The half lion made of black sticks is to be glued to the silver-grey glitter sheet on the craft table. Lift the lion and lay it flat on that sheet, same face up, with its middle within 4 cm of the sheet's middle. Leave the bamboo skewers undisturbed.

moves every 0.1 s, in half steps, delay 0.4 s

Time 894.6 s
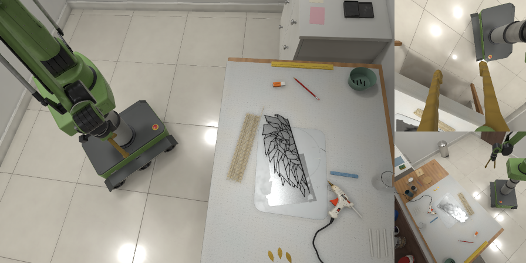C566 R386740342499600499441500581096e331575408

R497498499
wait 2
Re502508511
hold
Re493514520
Re491518524
Re487522526
Re486522527
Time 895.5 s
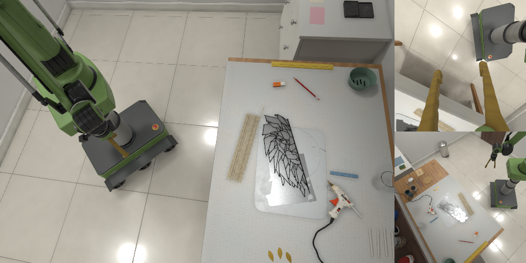C566 R386740342499600499441500581096e331575409

Re484526528
R499498498e483528531
Re481532532
Re480534533
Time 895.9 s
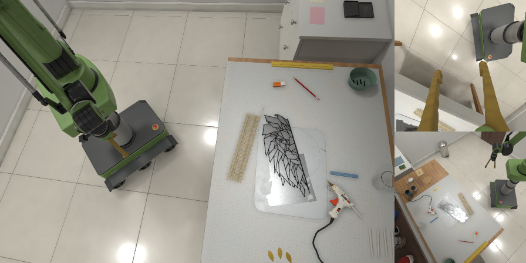C566 R386740342499600499441500581096e327580415

Re479536531
Re479538531
Re478540529
Re478540529
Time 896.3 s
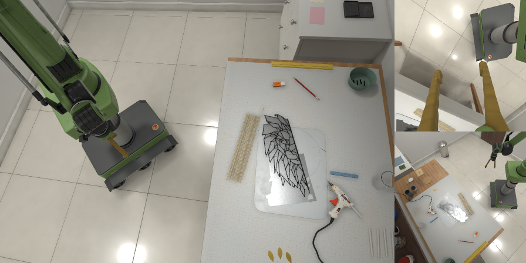C566 R386740342499600499441500581096e323585420

Re478540527
Re480540526
Re481540523
Re482540520
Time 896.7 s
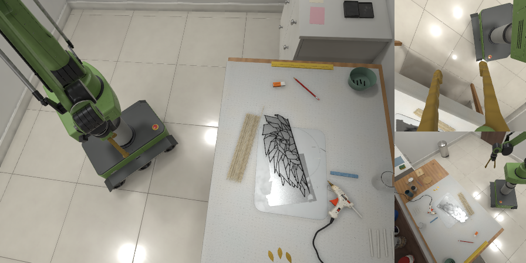C566 R386740342499600499441500581096e318593427

Re482542520
Re482542520
R498502497e482542517
Re484542516
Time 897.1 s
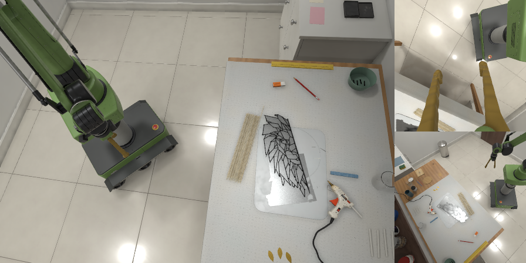C566 R386740342499600499441500581096e312604434

Re484542516
Re483542515
Re483542515
Re485540511
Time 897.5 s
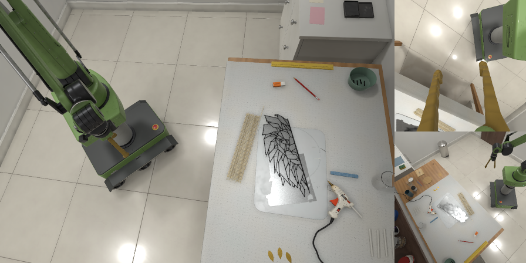C566 R386740342499600499441500581096e309611438

Re486534508
Re489526504
R499502498e492518502
Re495514499
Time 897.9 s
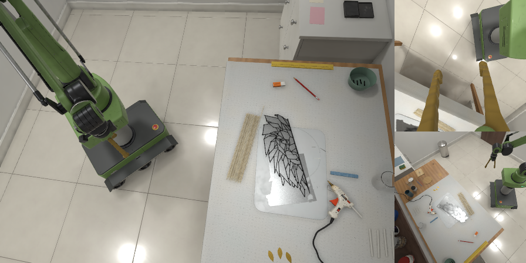C566 R386740342499600499441500581096e306623443

hold
hold
hold
hold
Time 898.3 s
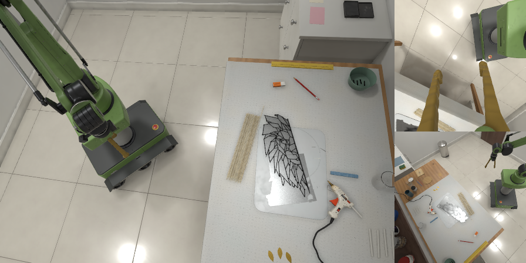C566 R386740342499600499441500581096e304627445

R520502502498498501486
R545504506495494503500
R567506507493490504500
R578508510491488505500
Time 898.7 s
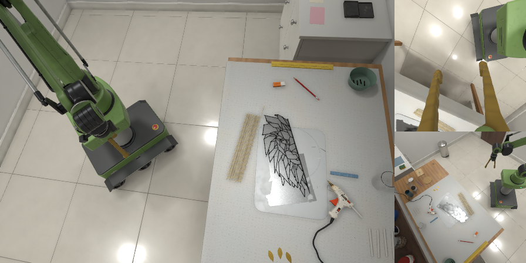C566 R386740342499600499441500581096e304628445

R590508512491488505500
R597506515491488505500
R600506513490488503500
R599508514490488503500
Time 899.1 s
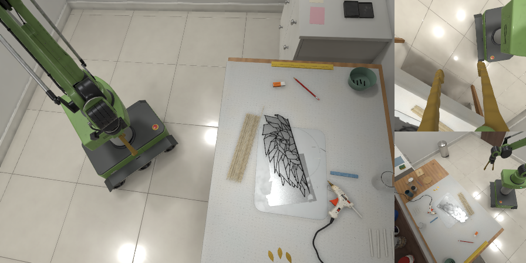C566 R397741343496600495437502578083e306627440

R600508513490488503500
R600508513490488503500
R600506513491488505500
R600506513491488505500
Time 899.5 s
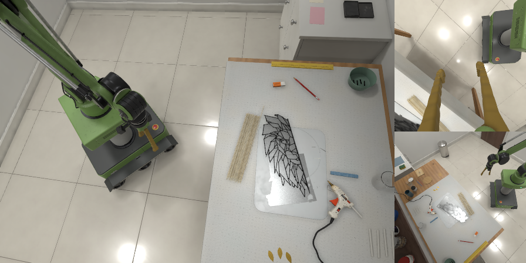C566 R419742346492599486430504571082e315626430

R600508513490486503500
R599508514490486503500
R599508514491488505500
R600506513491488505500
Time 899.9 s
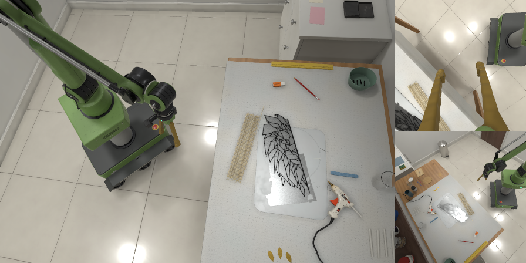C566 R442744350489597478424506564082e329627422

R599506511490488503500
R598508512490488503500
R600510513490486503500
R600508513489486504500
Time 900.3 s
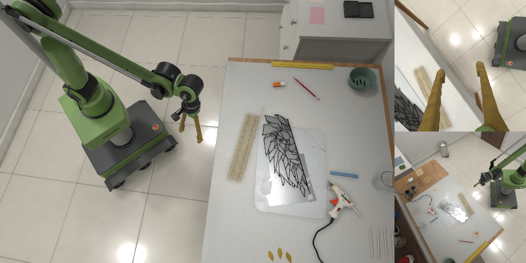C566 R464746353486594469418506556082e347631417

R600508513490488506500
R599510514491488505500
R599510514490488503500
R600510513489486504500
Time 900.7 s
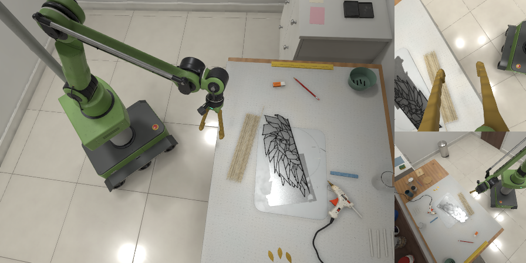C566 R486748356486591461412507548082e364637415

R601514515489486504500
R599514514490488503500
R599514514490488503500
R599516511489486504500
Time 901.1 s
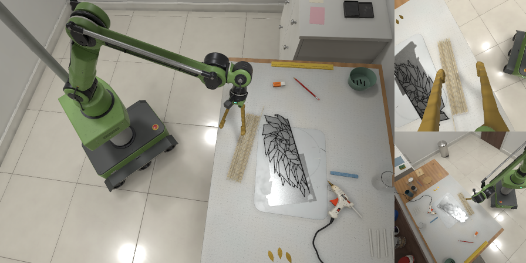C566 R509750359485587453408506539082e383647415

R598522512489486504500
R595528512489486504500
R585532511489486504500
R571534510490488503500
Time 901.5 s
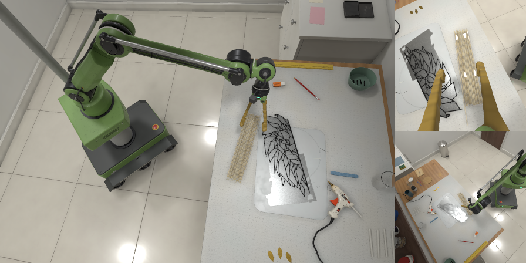C566 R534754362486582444404503529082e405665417

R550536506492490502500
R530534503494492501500
R513526502497494502500
R503516498
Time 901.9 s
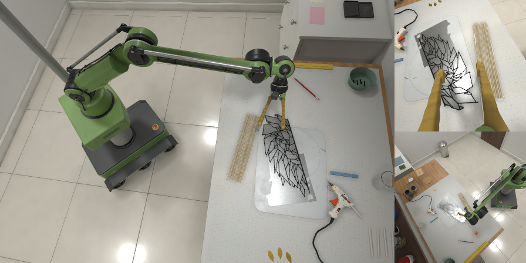C566 R553761365488577437402501520082e420685419

hold
R499498498
hold
hold
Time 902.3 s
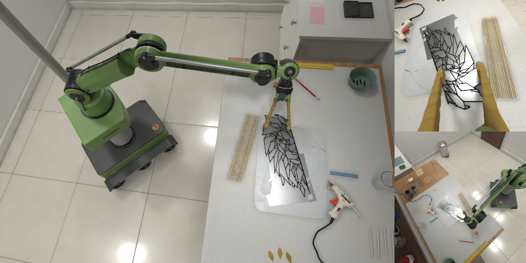C566 R557767365489574434401499516082e424690419

R499498498
hold
R498496497
hold
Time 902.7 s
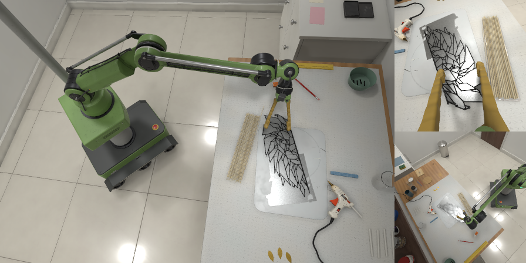C566 R557768365489574434401500516082e424691419

hold
hold
R502512492
R505524485
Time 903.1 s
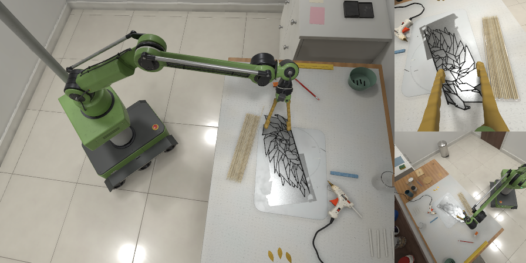C566 R557768365489574434401500516082e424691419

R503528485
R501524490
R501520495
R499510498500502500500
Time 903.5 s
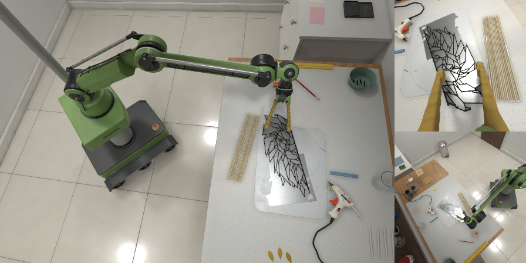C566 R558770364489574434401500516082e425691419

R497502499
hold
hold
hold
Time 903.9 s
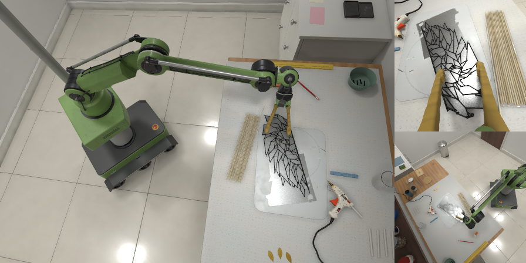C566 R558775362489574434401500516082e426695418

hold
R500498500
R501502502
R499506503
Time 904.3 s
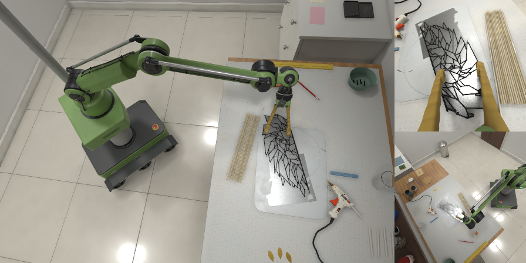C566 R558775362488574434401500517082e426695418

R497508499
R499508498
R499506498
R500504500
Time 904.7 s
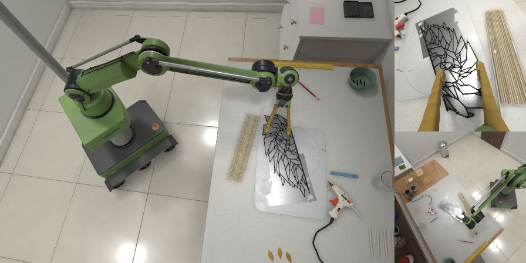C566 R559776363488574434401500517082e427696418

R499504498
R499504498
R499504498
R499504498
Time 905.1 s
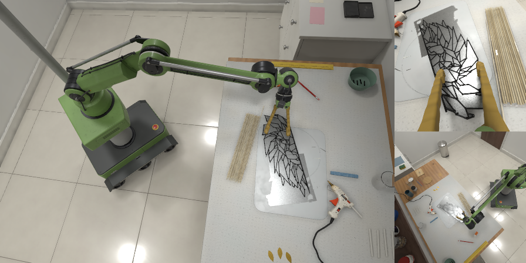C566 R558778363488574434401500517082e427696418

R499504498
R497502499
R498504501
R497498499
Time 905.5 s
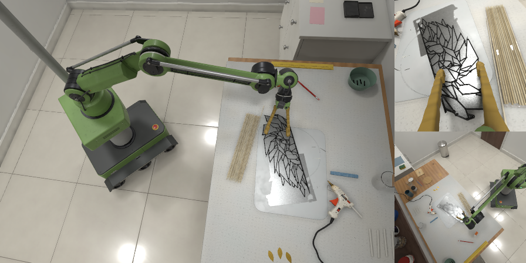C566 R559779363489574434401500517082e427697418

hold
R499498498
hold
hold
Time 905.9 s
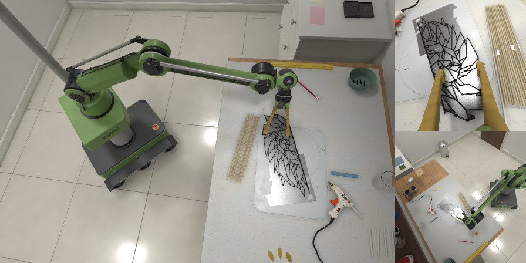C566 R558780363489574434401500517082e427697418

hold
R506498506500498500500
R512498516
R517498525500496500500
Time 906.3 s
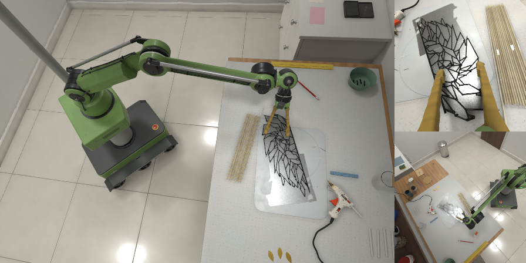C566 R558780363489574434401500517082e427697418

R521498532500494500500
R525498539500494500500
R531498545500492500500
R534498550500488500500
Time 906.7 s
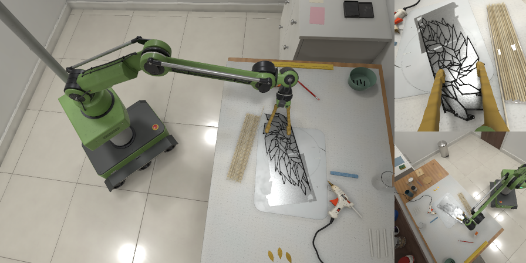C566 R560780365489574434401500516082e428698419

R535498551501486497500
R533500548501484497500
R532498546500482500500
R529498541500478500500
